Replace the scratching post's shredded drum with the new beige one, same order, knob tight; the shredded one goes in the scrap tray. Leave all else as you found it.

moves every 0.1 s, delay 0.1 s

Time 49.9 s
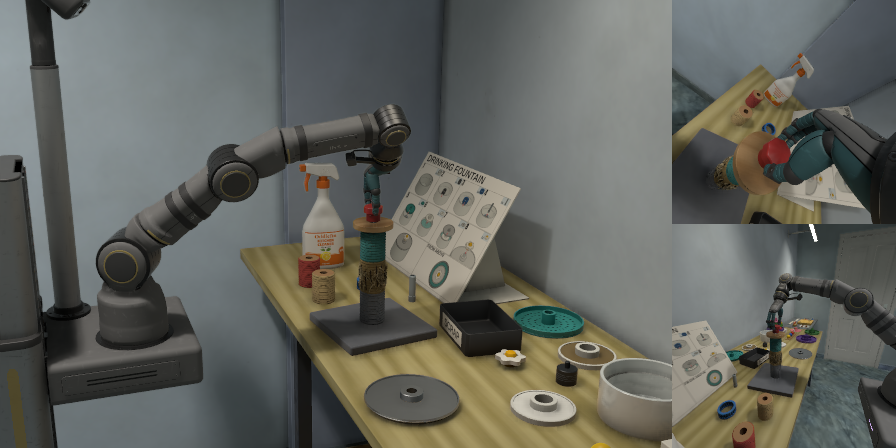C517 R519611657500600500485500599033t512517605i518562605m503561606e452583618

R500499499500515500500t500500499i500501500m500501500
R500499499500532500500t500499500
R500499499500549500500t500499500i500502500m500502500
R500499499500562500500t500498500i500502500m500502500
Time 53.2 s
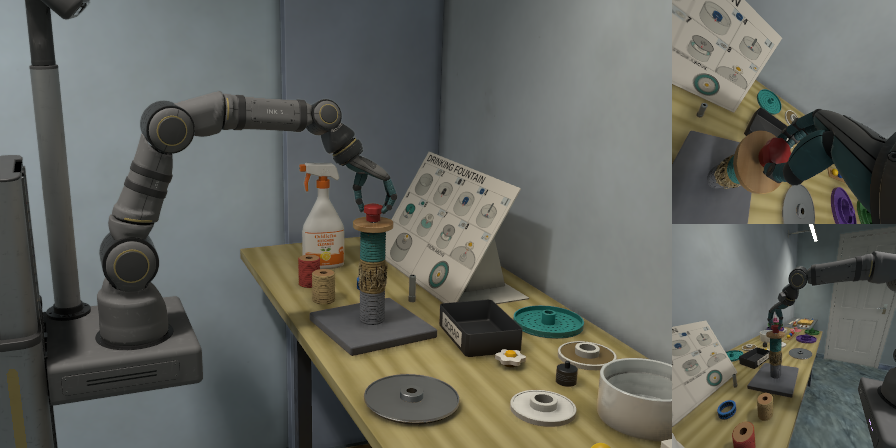C517 R519611657499600499600501504032t513518604i518563605m503562605e421563624

R502499499501429499500
R502499499501429499500e536514480
R502499500502428500500
R502499500502428500500
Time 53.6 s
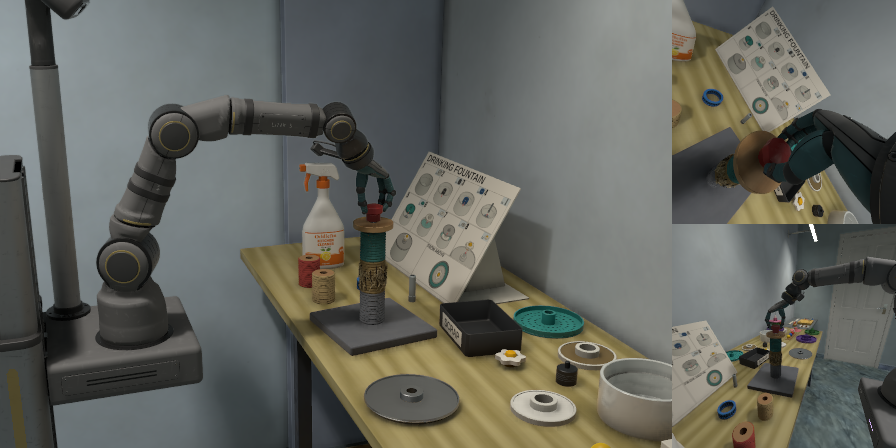C517 R519611657500600498571501571032t513517604i518562605m503562605e425564619

R501499500502430501500
R501499500502433501500
R501499499501449501500
hold
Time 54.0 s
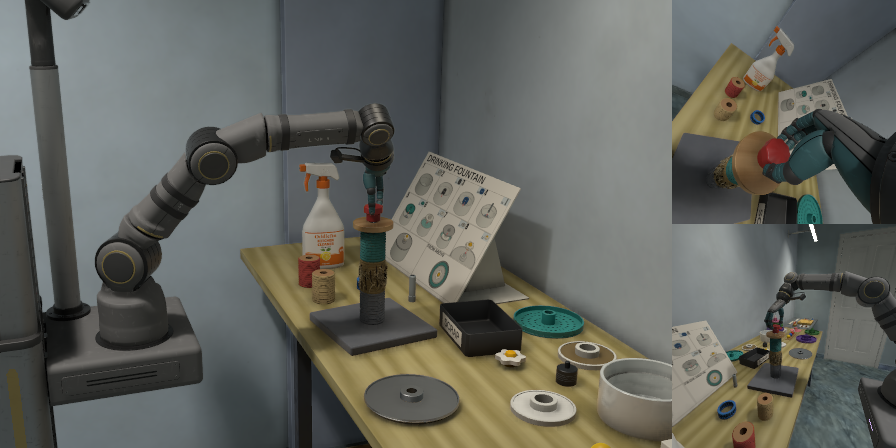C517 R519610657501600499514501599032t513516605i518561605m503561605e443575615

hold
hold
hold
hold
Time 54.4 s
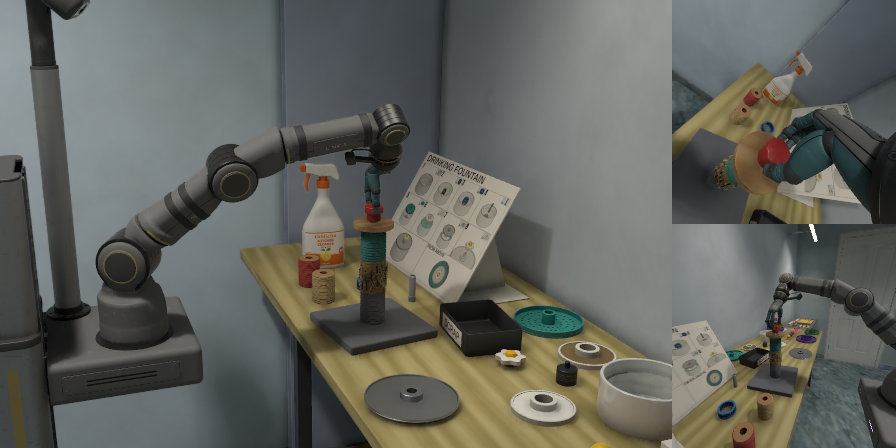C517 R519610657501600500487500599032t513517605i518562605m503561605e452583617

R500500499500507500500t499514497i499491499m501497500
R500499499500518500500t500506499i500496500m500499500
R500499499500535500500t500499500i500500499m500500499
R500500499500551500500i500501499m500501499
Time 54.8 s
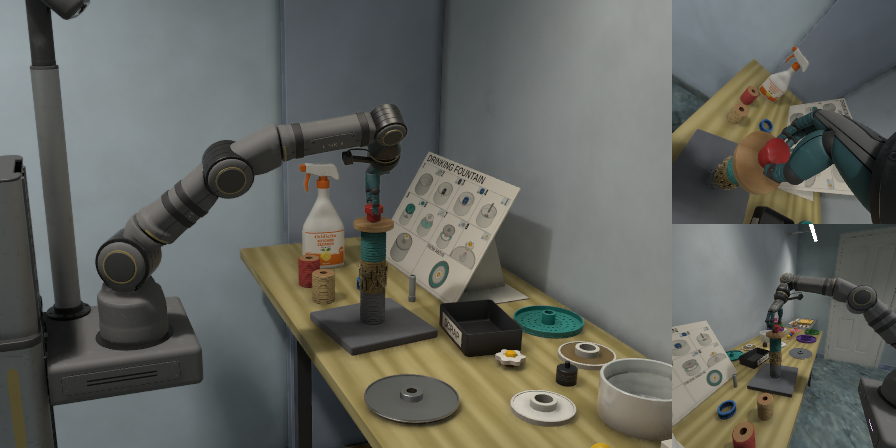C517 R519610657500600500496500600033t512517605i518562606m503562605e450581616

R500500499501563500500t501498500i500502500m500501500
R499500498501568499500t501498500i500502500m500503500
R499499499501570499500t501495500i500504500m500504500
R500499499500570499500t500495500i500505500m500505500
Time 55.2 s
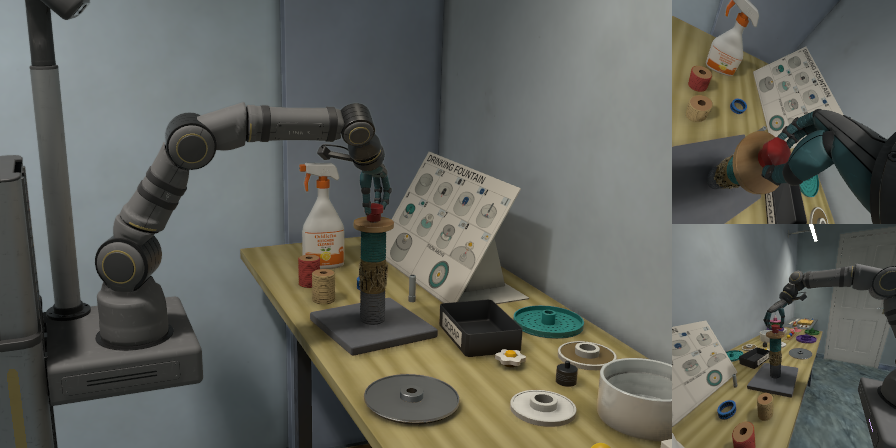C517 R519611657500600499548501587037t513514605i518564605m503563605e433568616

R500499499501570499500
R501499500501570499500i499502500
R501499500501570499500
R501498501500570499500m500501501
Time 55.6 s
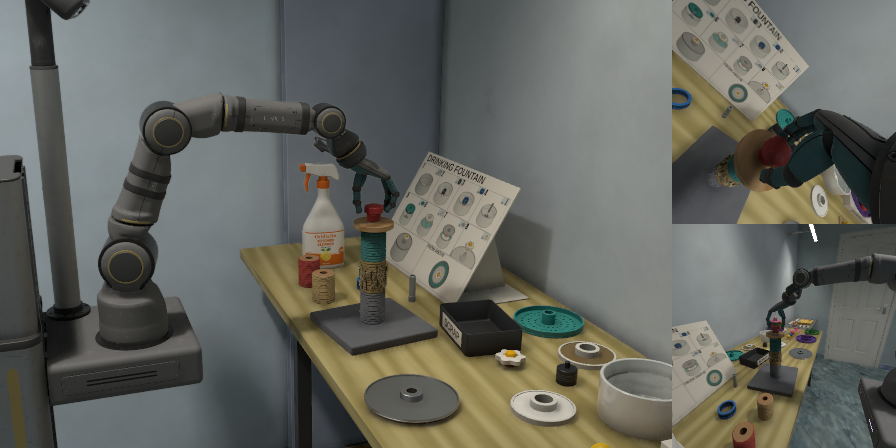C517 R519611657499600500597501523047t513510605i518569605m503568605e421563621

R502498500499571499500
R502498500498571499500
R502499500498571499500
R501500500498568499500
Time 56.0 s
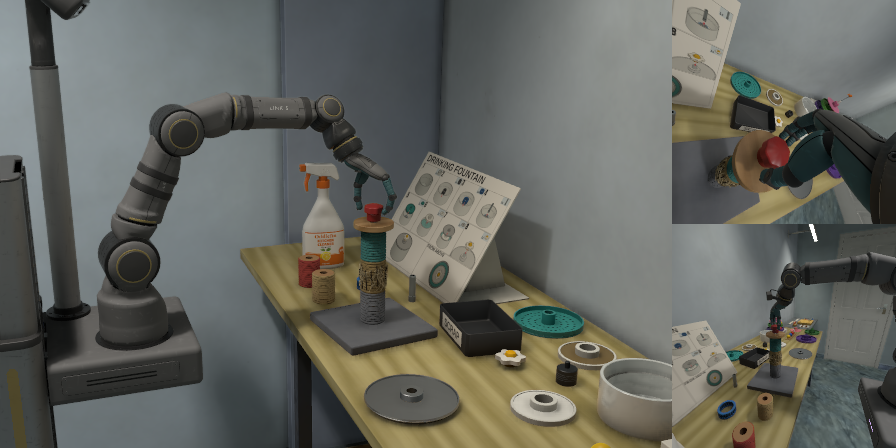C517 R519610657499600501587502451047t513509605i517569605m503569606e425565628

R500500501499551499500
hold
R499500500
hold
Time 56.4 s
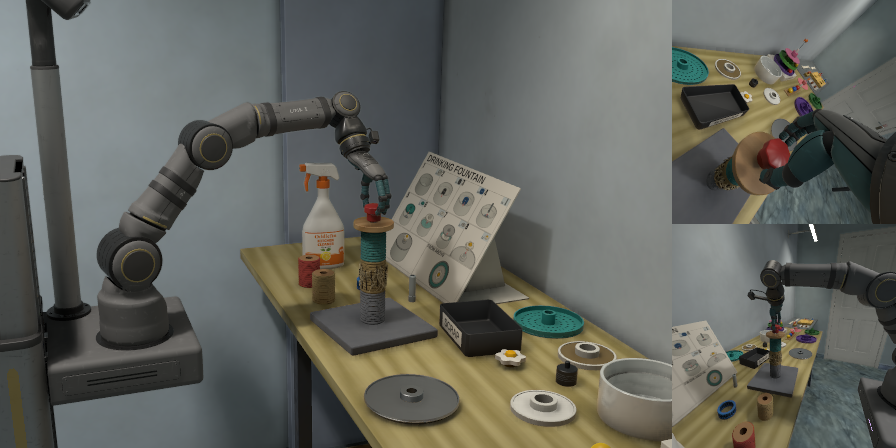C517 R519610657500600500551500414047t513509605i517569605m503569606e436574638

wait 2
R500501499t500503500i500497500m500497500
R501501499500499500500t500509500i500492500m500491500
R501500499500492500500t500512500i500488500m500487500
R501499500500482500500t500511500i500489500m500494500
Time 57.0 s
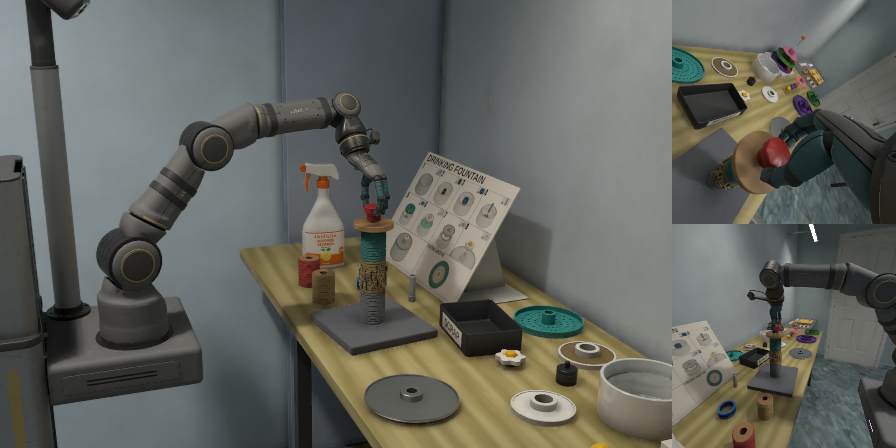C517 R519611657500600500550500413041t513512605i517566605m503566606e437575639

R500498499500465500500t500500499i501500500
R500499500500449500500t500507498i500497499m501498498
R500499500500438500500t501515497i500492498m501495498
R500498500500433500500t501520495i499488497m500493497
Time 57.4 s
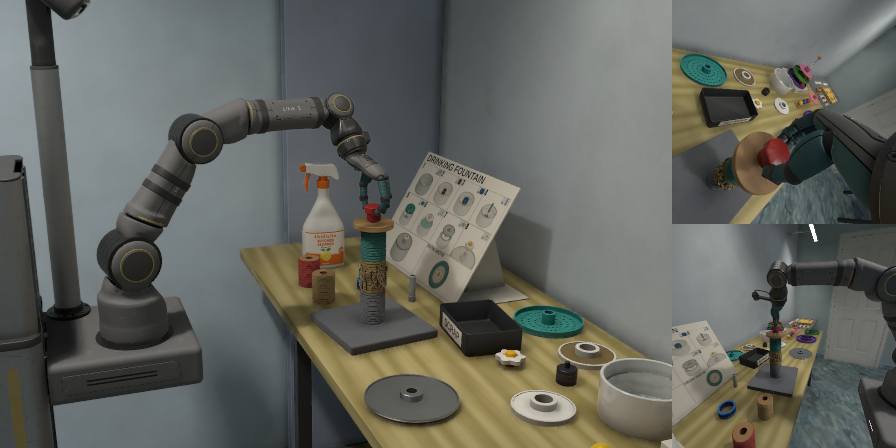C517 R519611657500600500572500431034t513515605i518562606m503561606e431569634

R500498499500431500500m500493498
R500498499500430499500t501519495i500487497m500492498
R500497499500430499500
R500497499500431499500i500486497
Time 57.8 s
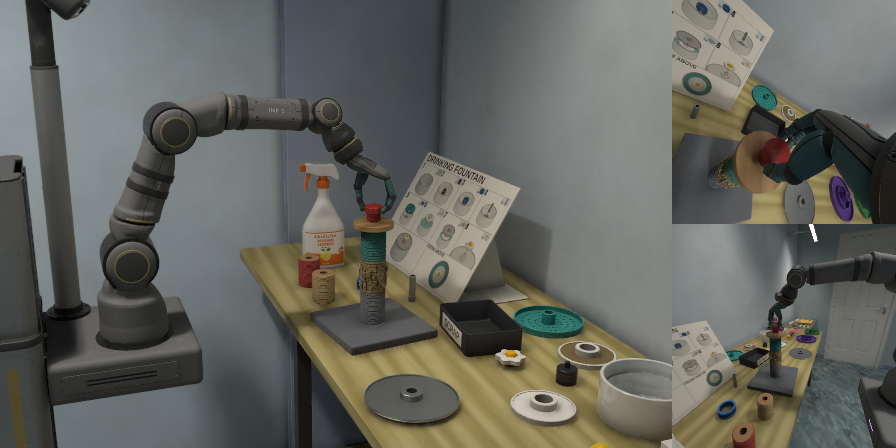C517 R519611657498600500600502496032t514517604i517562605m503561605e422563624

R501497499500431499500
R501497500501430499500
R501497500502429499500
R501497500502429500500
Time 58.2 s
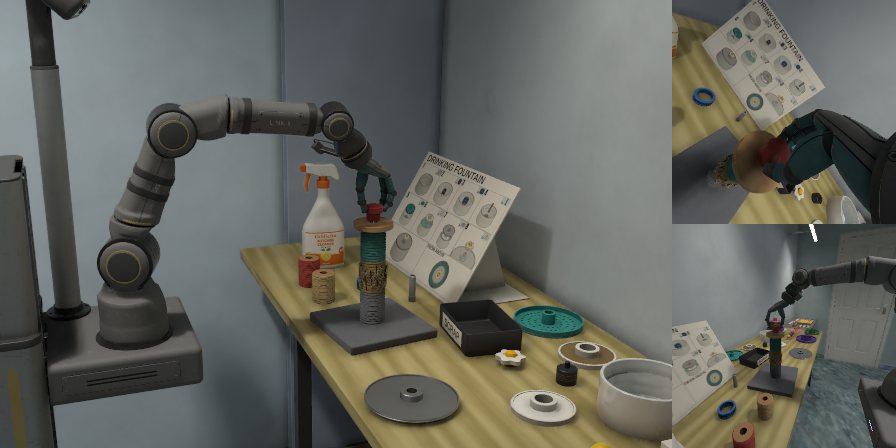C517 R519611657499600498577502563032t514517604i518562605m503560606e425564619

R500496500502431500500
R500496500501434500500
R500497499501450500500
R499497499501469500500
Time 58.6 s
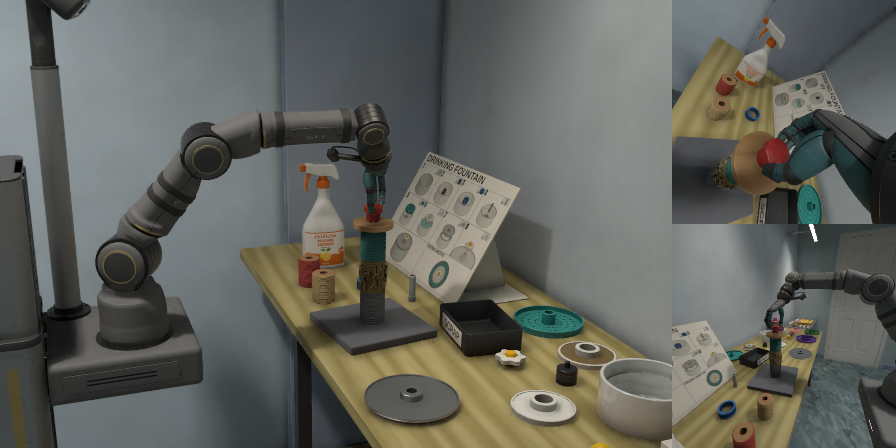C517 R520610657500600499515500599032t514516604i518561605m503559606e443574616

R499497498
hold
hold
hold
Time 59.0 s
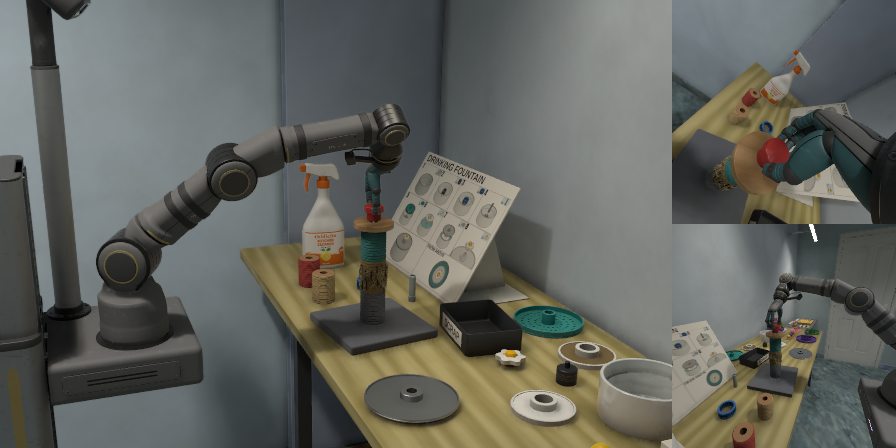C517 R520610657501600501488499599031t514517604i518561605m503559606e451583617

R499499499t499519496
hold
hold
R500499499
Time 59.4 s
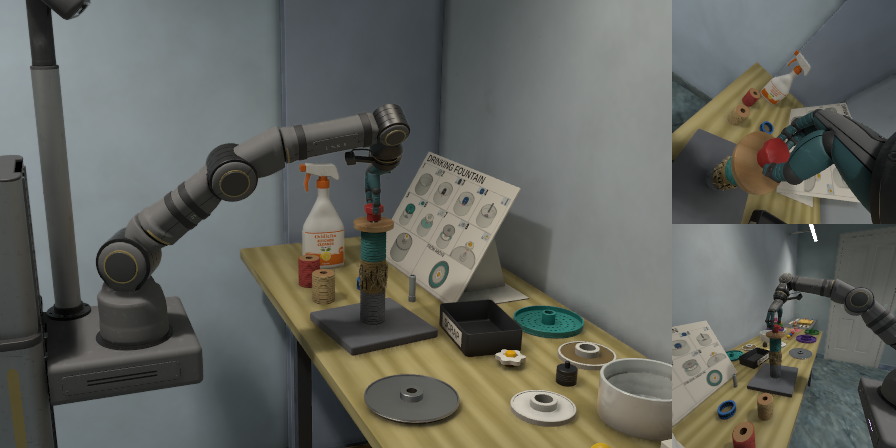C517 R520610657500600501488499599032t513517605i518561605m503560606e451583617

hold
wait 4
R500498499500508500500t500511498i499493499m501496499
R499497499500518500500t500501500i500499500m500499500
R499497499500536500500t500499500i500501500m500501500
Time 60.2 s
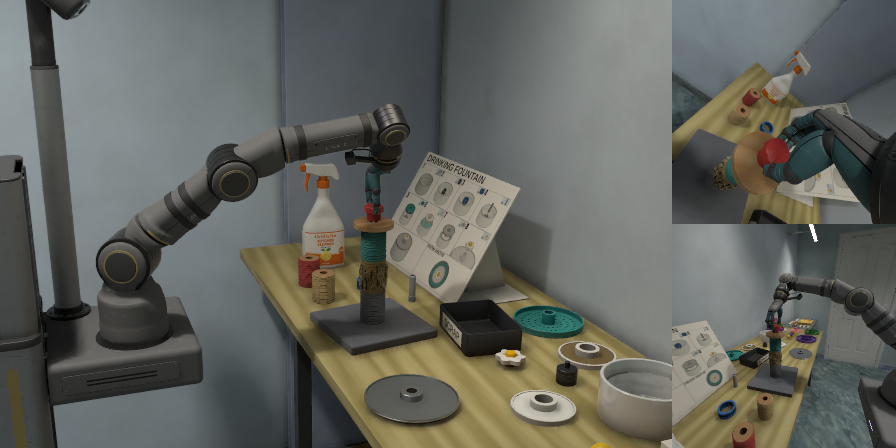C517 R520610657500600500489500599032t513516605i518561605m503560606e451583617

R499498499500551500500t500499500i500501500m500501500
R499499498500562500500t500498500i500502500m500502500
R499500498500567500500t501498500i500503500m500503500
R500500498500568500500t500494500i500507500m500508500
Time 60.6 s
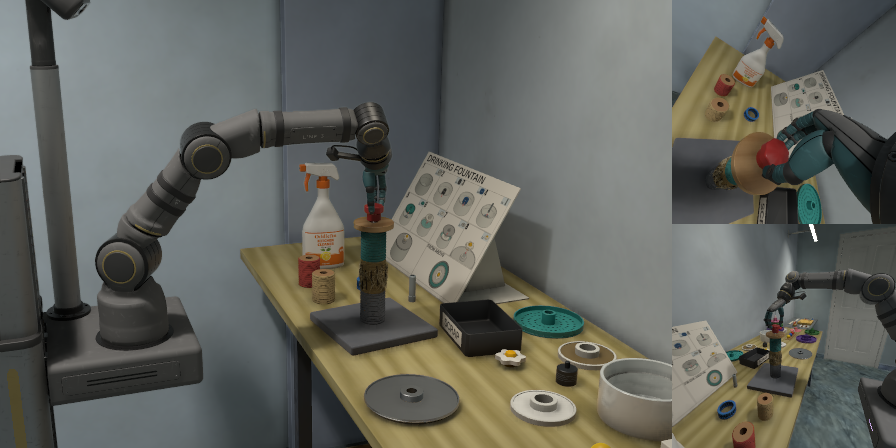C517 R519610657500600500533500594036t513514605i518563606m503562606e438571616

R500500498500569499500t500495500m500507499
R500500499501569499500t500497500i499503500m500504499
R500499500501569499500
R501499501501569499500
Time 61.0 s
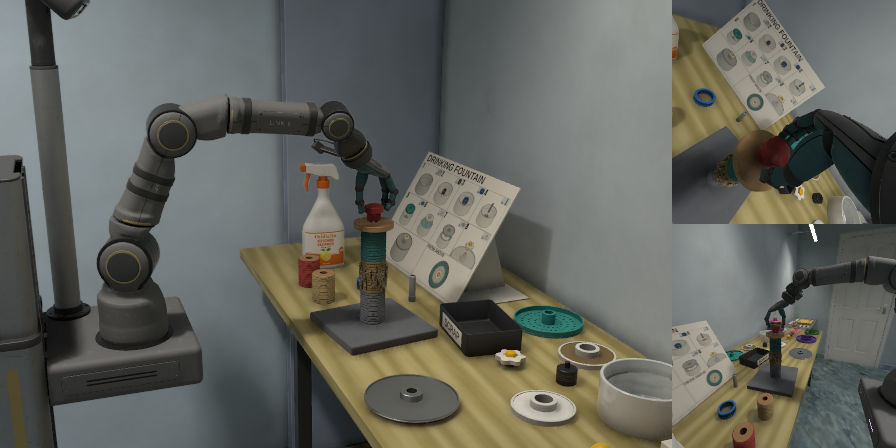C517 R519610657499600499588502548048t513509605i518570606m503569605e423563620

R502499501500569499500
R502499500499570499500
R502500500499570499500
R502500500498571499500
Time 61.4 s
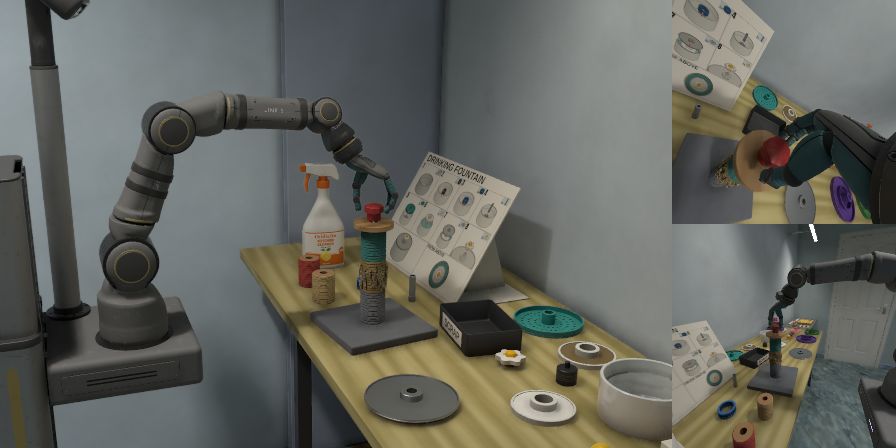C517 R519610657498600501599502487047t513509605i517569606m503569605e423564626

R501500500498567499500
R500500500498550499500
hold
hold
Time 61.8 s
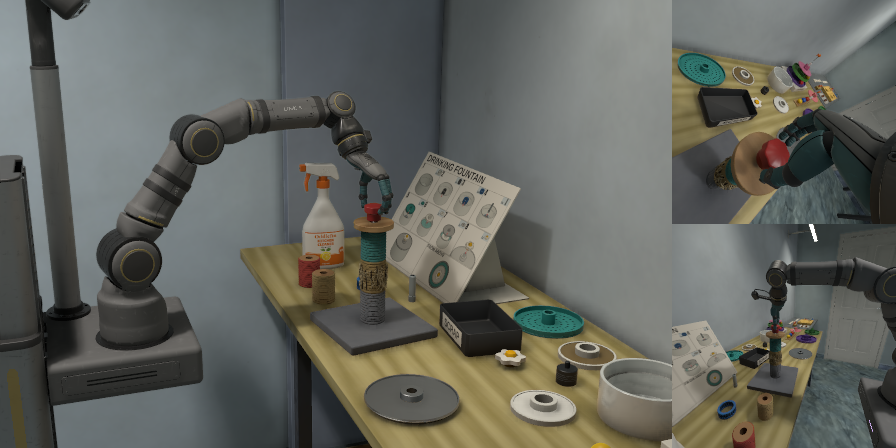C517 R520610657500600500560501420047t513509605i517569606m503569605e434572637

hold
hold
R500500500
Rt500503500i500498500m500497500
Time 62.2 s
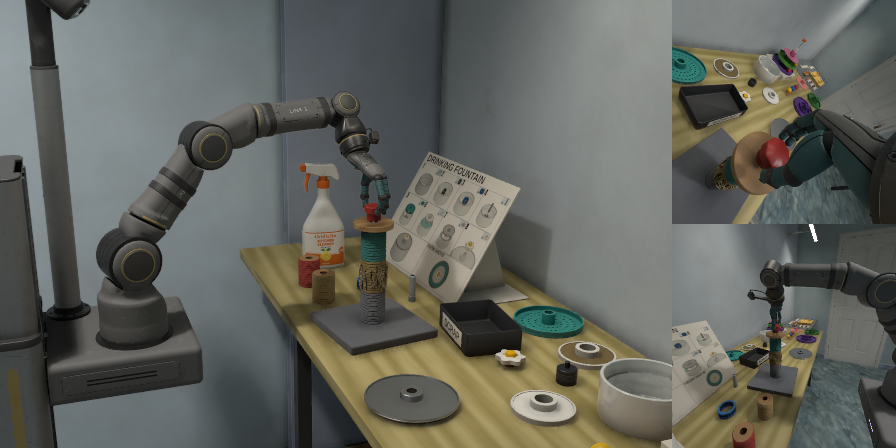C517 R519610657500600500552500414047t513509605i517569606m503569605e436574639

R500501500t500509500i500492500m500492500
R501501500500499500500t500512500i500488500m500488500
R501500499500492500500t500508500i500491500m500492500
R501499499500482500500t500505499i500497499m500500499
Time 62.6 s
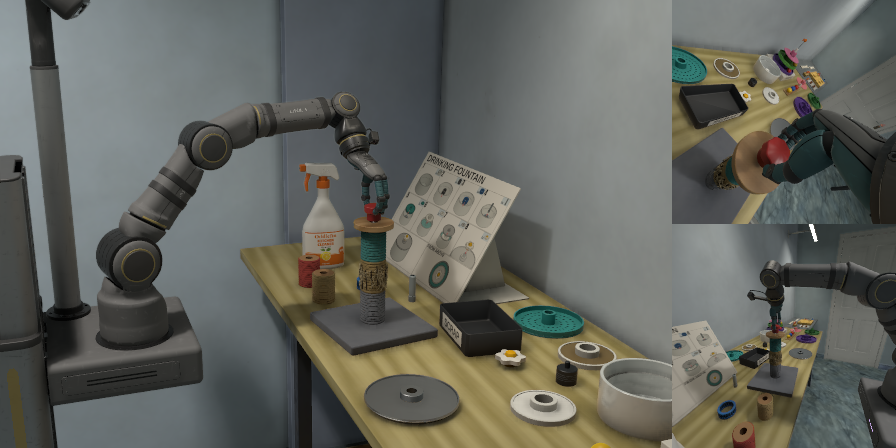C517 R519610657500600499552499415034t513516605i517563606m503561606e436574639

R501499499500465500500t501513497i500493498m501499499
R500499499500450500500t501520494i500489496m501497498
R500498499500439500500i500489497m500496499
R500498499500433500500t502521494i500487497m500493498
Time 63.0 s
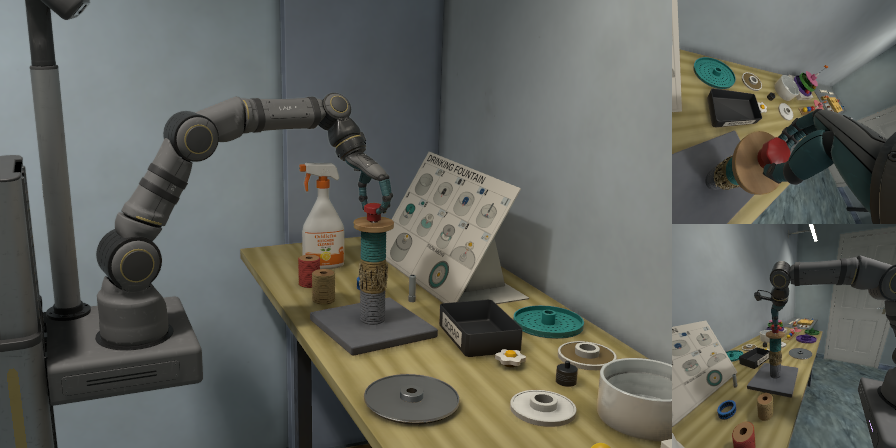C517 R519611657500600499579500438032t513517604i518562605m504561605e430569634

R500498499500431500500t502520495
R500497499500431500500i499486497
R501497499501431499500
R501497499501431499500
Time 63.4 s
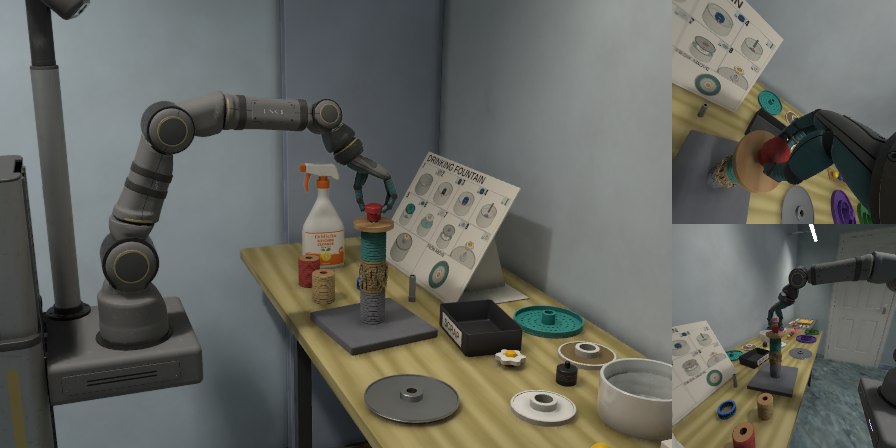C517 R519611657499600499600501497032t513518604i518563605m503561605e421563624

R501497500501431499500
R501497500501430499500
R501497500501430499500
R500496500502430500500
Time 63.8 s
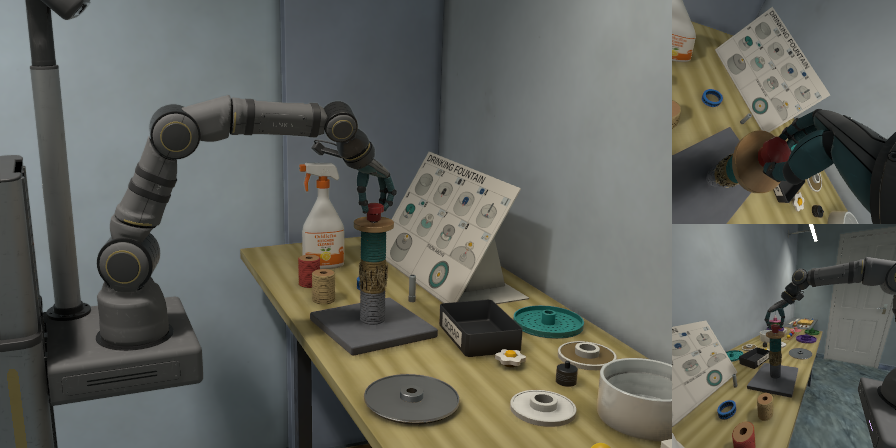C517 R519610657500600498571502571032t514518604i517563605m503561605e426564619

R500496500502431500500
R500496500501434500500
R499497499501450500500
R499497499
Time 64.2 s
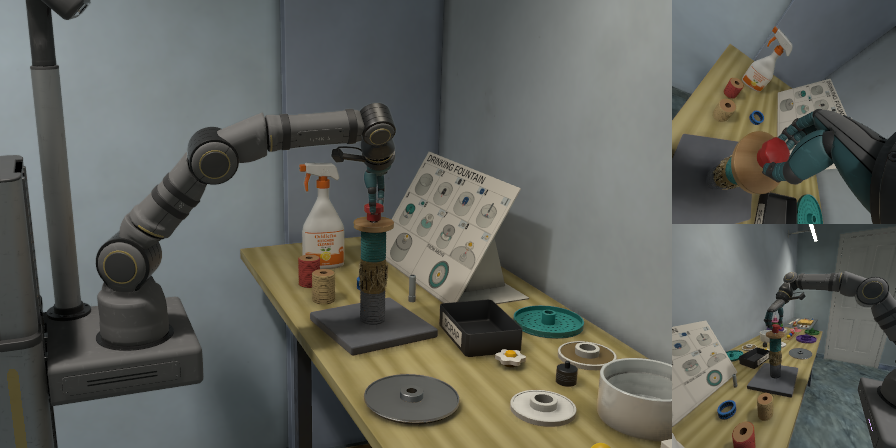C517 R520610657500600500506500600032t514517605i517562605m503560605e443575616

R499497499500487500500
Rt499520495
hold
hold
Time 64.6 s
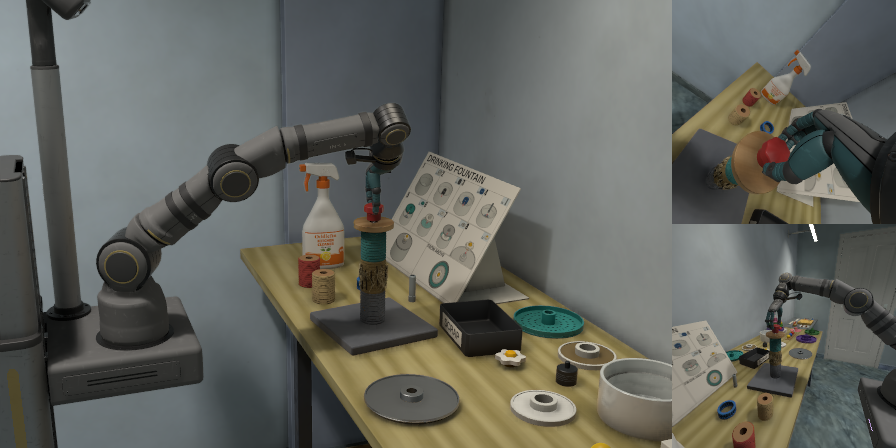C517 R520610657500600500488500599032t514517605i517562605m503560605e452583618

R499499499
hold
hold
hold
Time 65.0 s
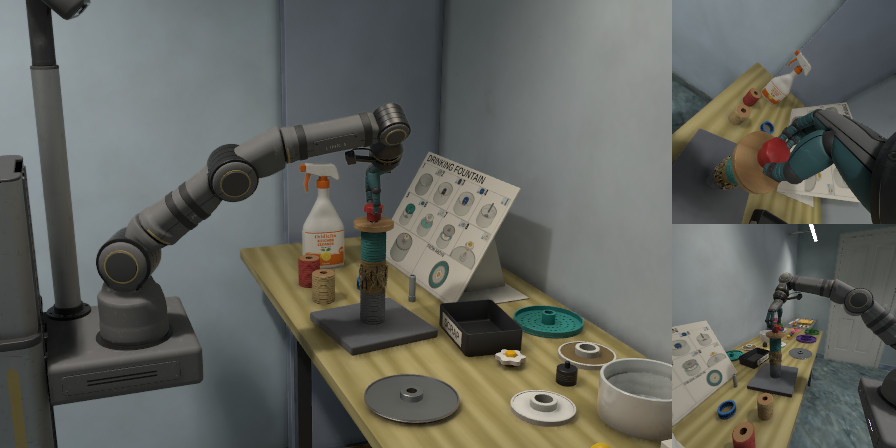C517 R520610657500600500488500599032t513517605i517562605m503560605e452583618

R500499499
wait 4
R499498499500508500500t500511498i500492499m500497499
R499497499500518500500t500501500i500499500m500499500
R499497499500536500500t500499500i500501500m500501500
R500497499500551500500t500499500i500501500m500501500
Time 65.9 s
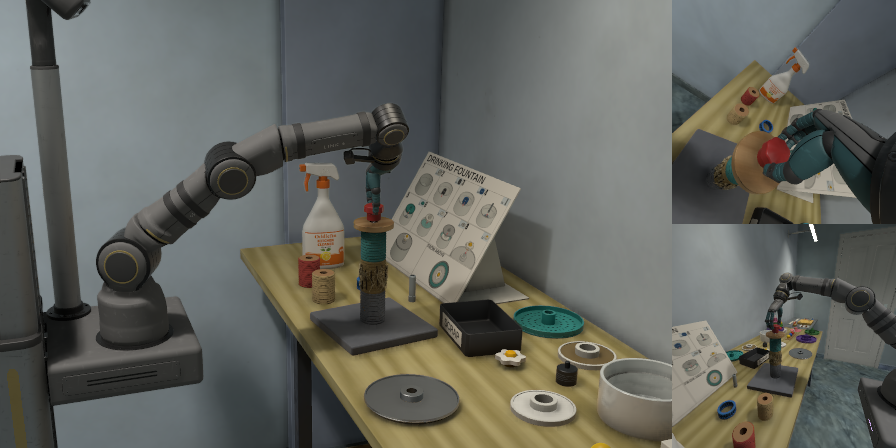C517 R520610657500600500494500600033t513516605i518563606m503561605e450581617

R499498499500562500500t501499500i500502500m500502500
R499500499500567499500t501498500i500503500m500503500
R499501498500569499500t501493500i500506500m500506500
R500500498501569499500t500494500i500504500
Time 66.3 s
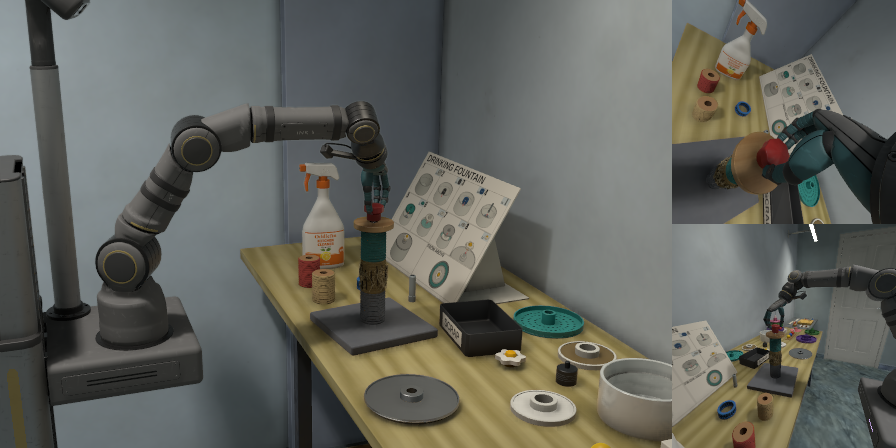C517 R520610657499600499541501591037t513515605i518564606m503563605e433568617

R500499499501569499500t500497500
R501499500501569499500
R501499501500569499500
R502499501500569499500
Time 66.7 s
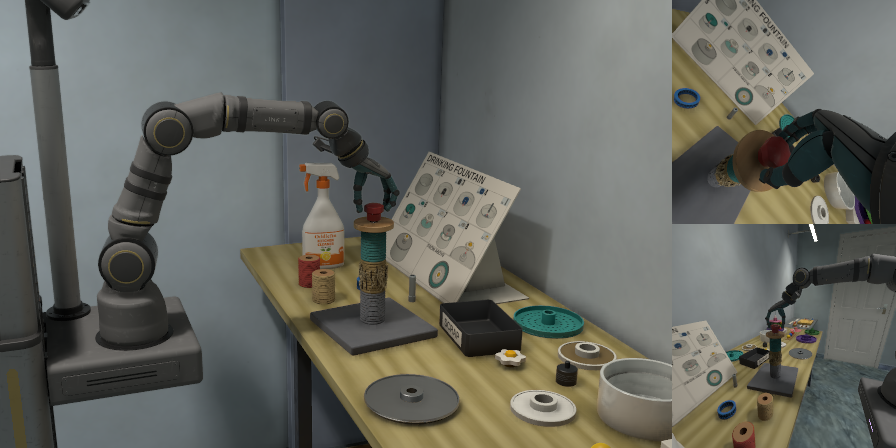C517 R519610657498600500595502532047t513510605i518569606m503568605e421563622

R502499500499570498500
R502499500499570498500
R502500499498570499500m501501500
R501500500498567499500
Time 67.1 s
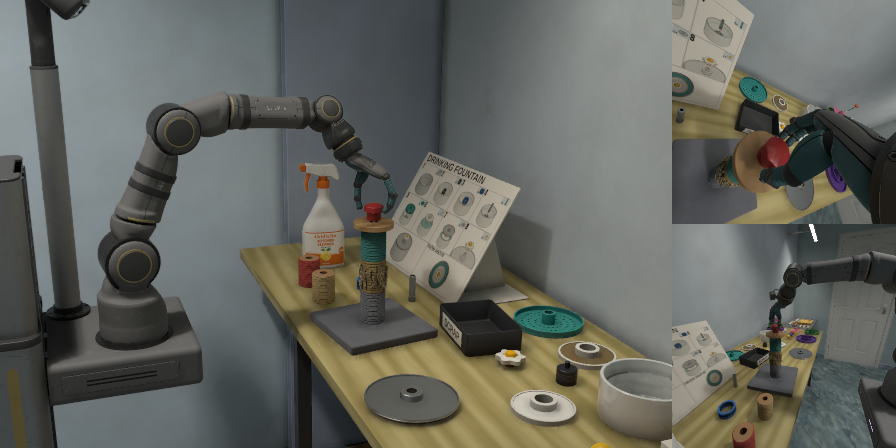C517 R519610657499600501592501461046t513510605i518569606m503568605e425565629

R500501500499550500500
R499501501499530500500
hold
hold
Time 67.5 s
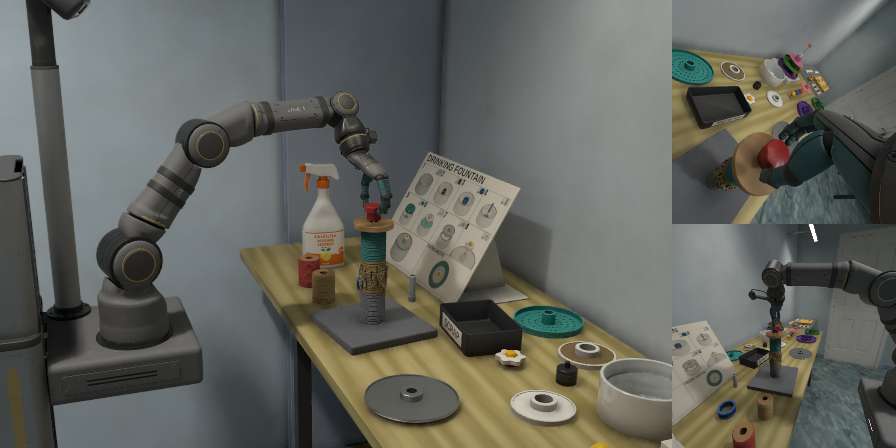C517 R520610657500600500554500416047t513510605i518569606m504569605e435574639

hold
hold
Rt500503500i500497500m500497500
R500501499500498500500t500508500i500492500m500492500
R500500499500492500500t499512500i500488500m500488500
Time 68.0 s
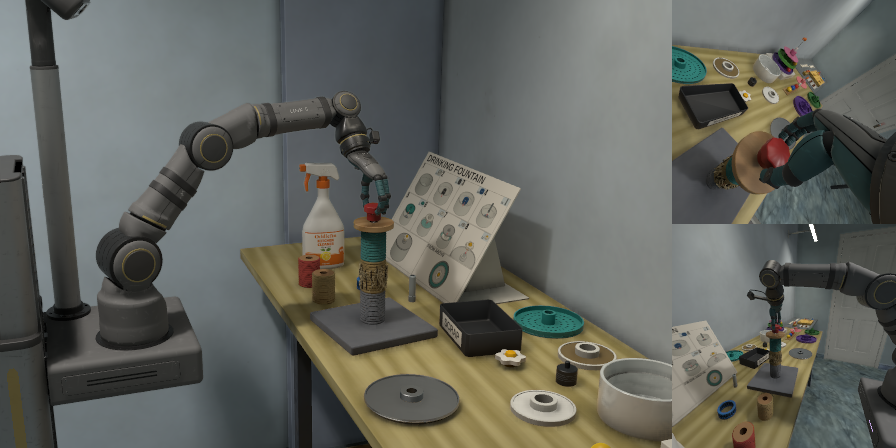C517 R519610657500600500551500414046t513510605i518568606m504568605e436575640

R500499499500482500500t499508500i500492500m500492500
R501498499500465500500t500505499i500497499m500501500
R501498499500450500500t501512497i499493498m500500499
R500498499500438500500t501514497i499492498m500499499
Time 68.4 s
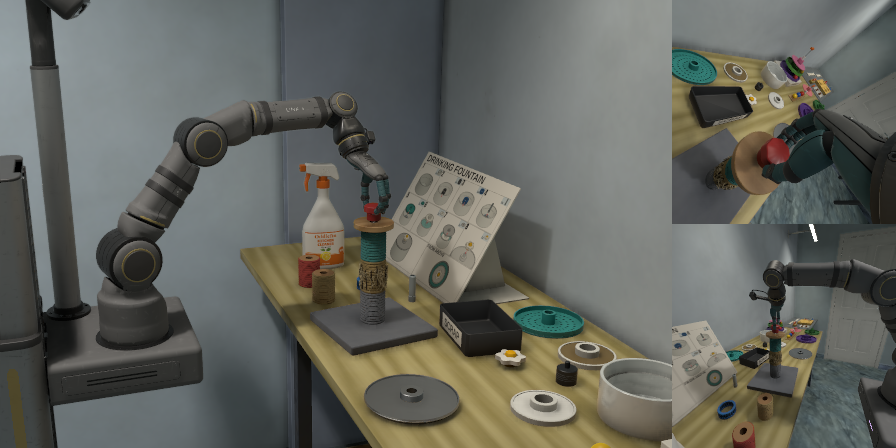C517 R519610657499600500563500422034t513515605i518562606m504561606e433572637

R500498499500434500500t501512497
R500498499500432499500t501514497i500491498m500497499
R500497499500431499500t501515496i500489497
R500497499501431499500t501517496i500487497m500496498
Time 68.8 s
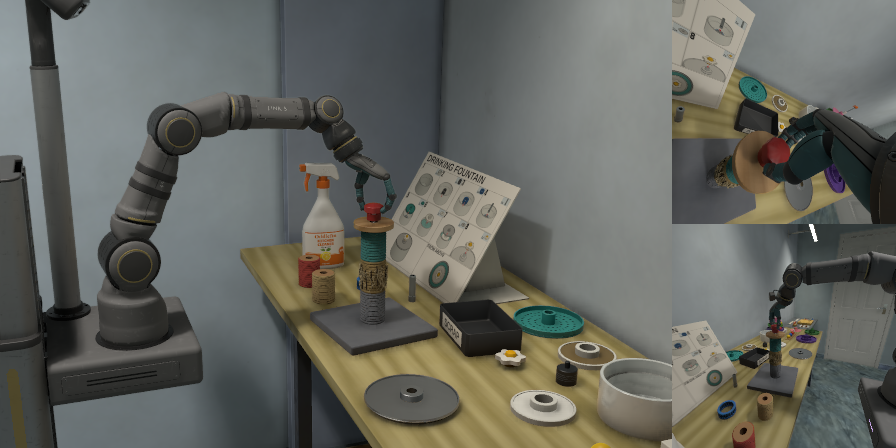C517 R519611657499600499598501478033t513517605i517563605m504562605e423564627

R501497499501431499500
R501497499501431499500t500515496
R501496500501431499500m500495499
R501496500501431499500
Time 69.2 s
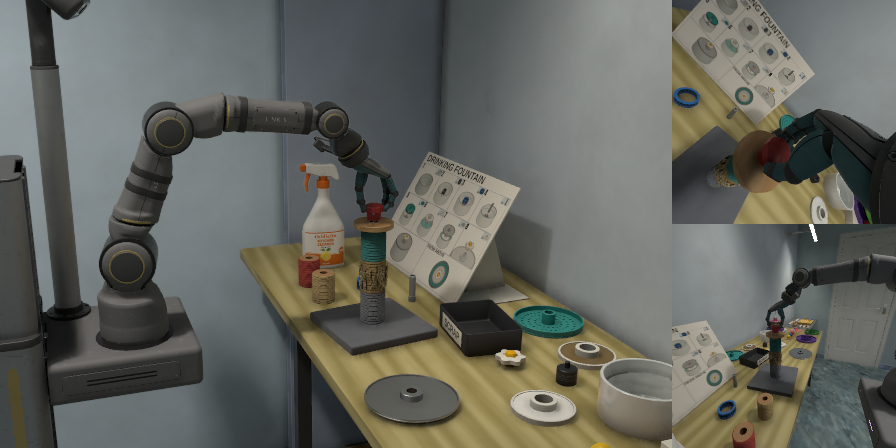C517 R519610657499600498587502548032t513518604i518563605m504562604e423563621

R501496500502430500500
R500496500502431500500
R500496500502434500500
R499497499501451500500
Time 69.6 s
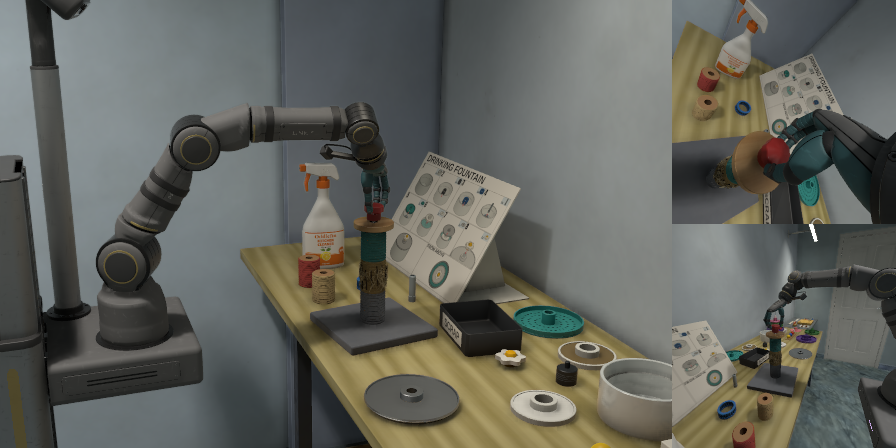C517 R520610657500600499533501595032t512517604i518562605m503561605e437571617

R500501498500470500500
Rt502517496i499488497m500497499
hold
hold
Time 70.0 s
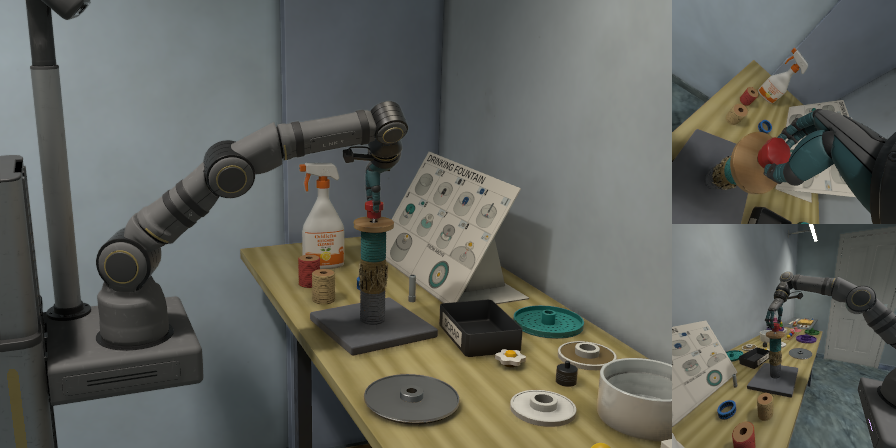C517 R520609657501600500491500600032t512517604i518562605m503561605e450582618

hold
R500492500500502501500
R499483499500504501500
R496476495500510500500
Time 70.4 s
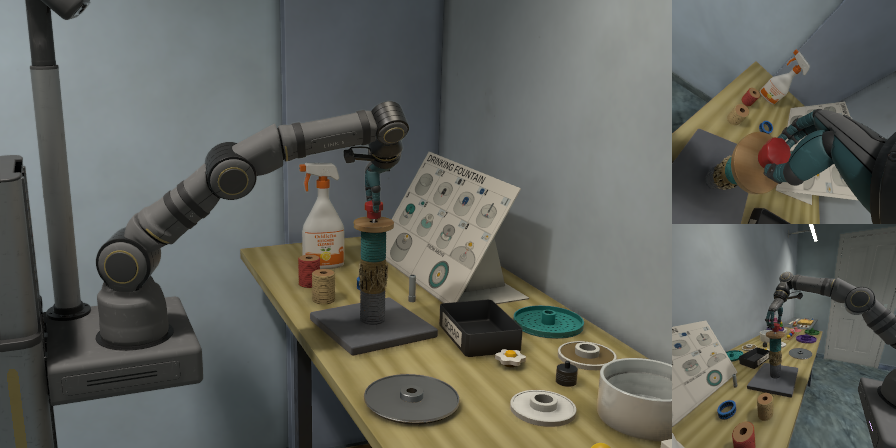C517 R519609657501600500489500599032t512517604i517562605m503561605e451583618

R492474490500516500500
R484482480500522500500
R477493472501525500500
R473507466500527500500
